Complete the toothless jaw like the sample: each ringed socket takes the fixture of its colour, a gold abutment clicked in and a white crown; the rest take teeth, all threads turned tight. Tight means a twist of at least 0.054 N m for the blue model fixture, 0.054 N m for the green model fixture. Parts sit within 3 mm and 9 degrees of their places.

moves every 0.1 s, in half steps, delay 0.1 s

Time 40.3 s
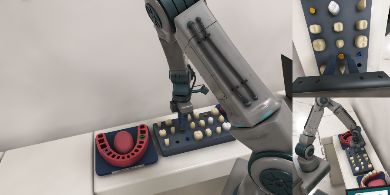C531 R522644422500600500521500402030e511517366

R500514500
R500506500
R500502500
hold
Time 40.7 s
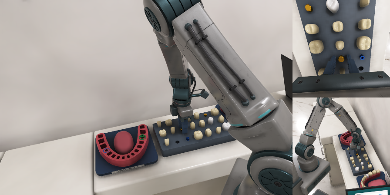C531 R522647422500600500521500402030e510519368

hold
R500500500500500500470
hold
hold
hold
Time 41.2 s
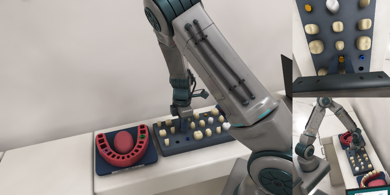C531 R522647422500600500521500402016e511519368

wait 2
R500488500
R500474500
R501462498
R498456499
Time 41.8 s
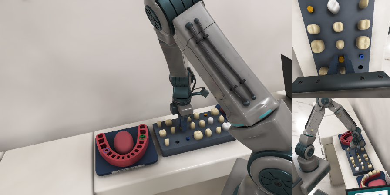C531 R522644422500600500521500402016e511517366

R480450497500492500500
R461450492501482498500
R429466485501476498500
R399484481500472500500
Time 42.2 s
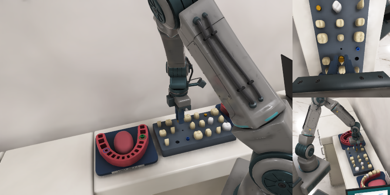C531 R517634421500600500527500404016e513512358

R386498478500468500500
R386502476500468500500
R396508478499468502500
R413516483499470502500
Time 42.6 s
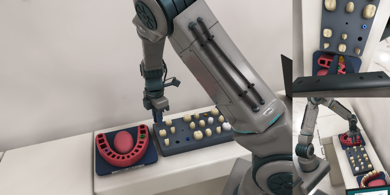C531 R494632416501600500548500412016e506514351

R440526490500474500500
R469530494500480500500e476522506
R488520497499488502500
R496506499
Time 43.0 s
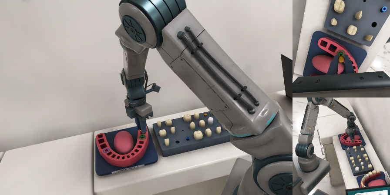C531 R480637414501600500565499424016e500518351

R500500500500500500500
hold
R501500502
R503504503
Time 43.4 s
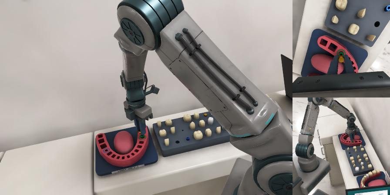C531 R480638413500600500566500425016e499519352

R505510503
R503516503
R500516500
hold
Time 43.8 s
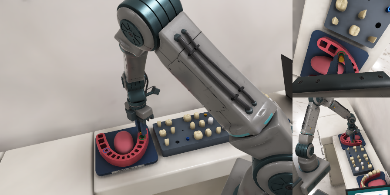C531 R481640414500600500566500425016e499520353

R498506499
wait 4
R498504499
hold
R499502502
R500502500
R501502498
R499502496
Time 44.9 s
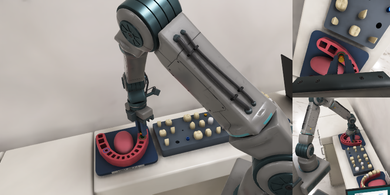C531 R481641414500600500566500425017e499520353

R497504497
hold
R500500500
R502500499
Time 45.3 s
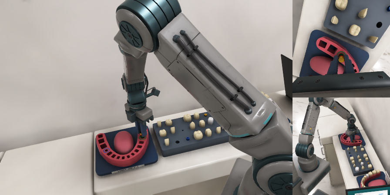C531 R480641414501600500566500425017e498520353

hold
R500504500
R500504500500500500500
R500504500501500502500
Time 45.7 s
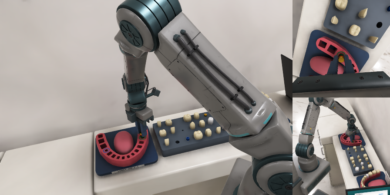C531 R480641414500600500566500425017e499520353

hold
R500502500
hold
R500504500
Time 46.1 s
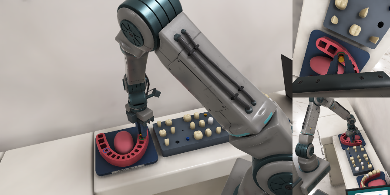C531 R480642414499600501566501425017e499520353

hold
R500504500502500501500
hold
hold
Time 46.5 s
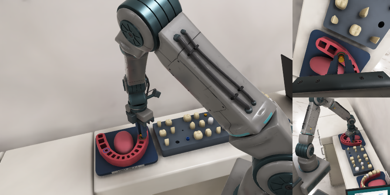C531 R480642414499600502566502425017e499520353

R500504500499500502500
hold
hold
hold
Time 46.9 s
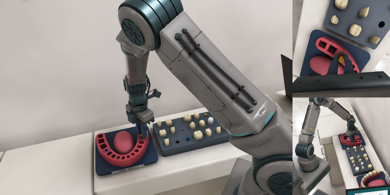C531 R480642414498600502566503425017e499520354

R500500500
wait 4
R500502500
R500504500
R500508500
R500512500
R500516500
R500520500
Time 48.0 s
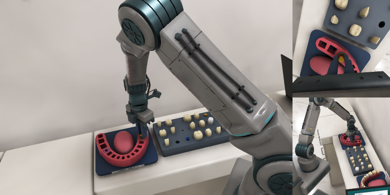C531 R480643414498600502566503425017e499520354

hold
hold
hold
R498508499
R500502500
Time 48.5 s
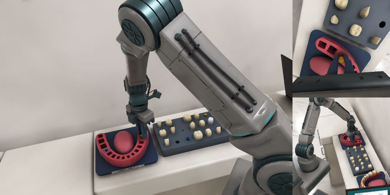C531 R480643414498600502566503425017e499520354

R500500500
R500498500
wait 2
R500498500500500500510
R500498500500500500509
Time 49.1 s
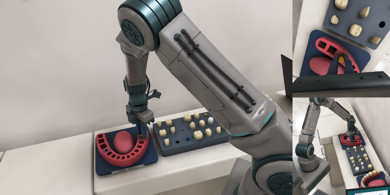C531 R480643414498600501566502425017e499520354

hold
hold
R500490500
R500470500
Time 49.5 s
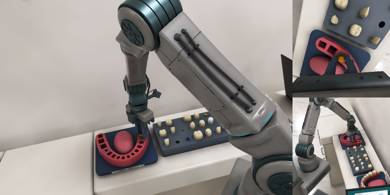C531 R480643414498600501566502425026e499520354

R516458500500506500500
R543456501500514500500
R578468504500522500517
R610486507500528500500
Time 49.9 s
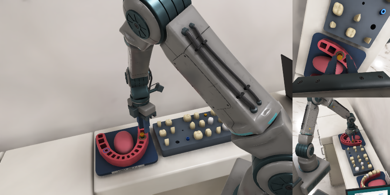C531 R485635414498600502562502422026e504515351

R628498509498532499500
R634500509498536499500
R634500509499538498500
R635500507499540498500
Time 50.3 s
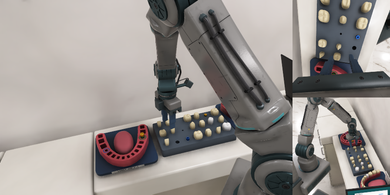C531 R511633416498600501541502409043e514510354

R634500509498540499500
R634502509498538499500
R628502507499536498500
R620500507499534498500
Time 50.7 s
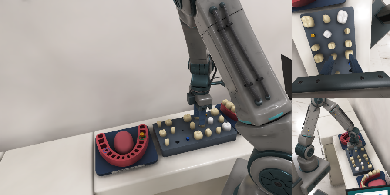C531 R540633417499600500513501401043e523508361

R600502506500532500500
R575506506500526500500
R545506502499518498500
R516502500
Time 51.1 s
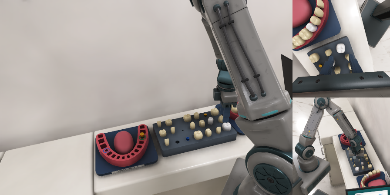C531 R562634418499600500489500401043e530509368

hold
hold
R500522500
R499544498
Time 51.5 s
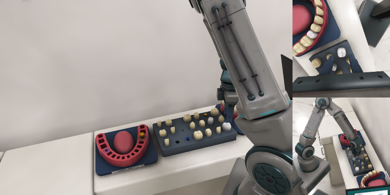C531 R565634418500600500486500401043e530510369

R500550500502500501500
R500542500
R501530498
R498522499
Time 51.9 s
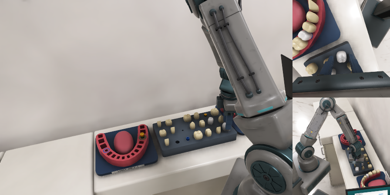C531 R565644418500600500486500401043e531514376

R499514502
hold
R500502500
R501500498500500500460
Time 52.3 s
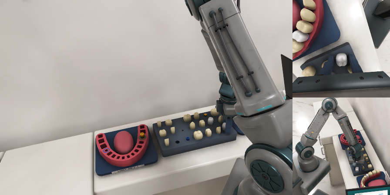C531 R564647418500600500486500401043e531516379

R501500498500500500460
R500500500500500500472
hold
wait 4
R500490500
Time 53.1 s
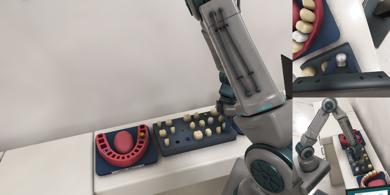C531 R564647418500600500486500401028e531516379

R500480500
R500472500
R496464499500496500500
R484456498500484500500
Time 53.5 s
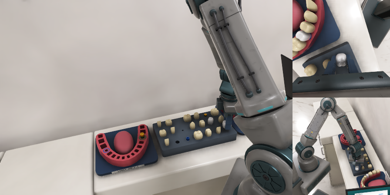C531 R564643418500600501486501401028e531514376

R466454497500470500500
R431466496498460499500
R398484495498452499500e464490455
R382496493500446500500
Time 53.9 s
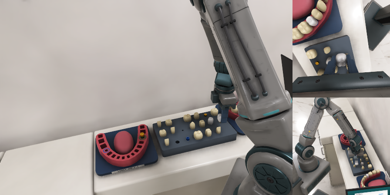C531 R556634418500600500506500400028e529508366

R380500491500440500500
R382498493500438500500
R379498495500436500500
R378500492500434500500
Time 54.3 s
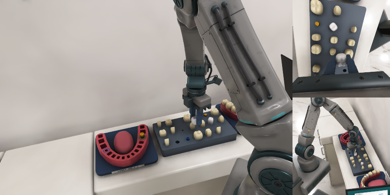C531 R530634416500600500548500412028e522508359

R380500493500436500500
R380500493499438502500
R382500493499440502500
R392502494502444501500
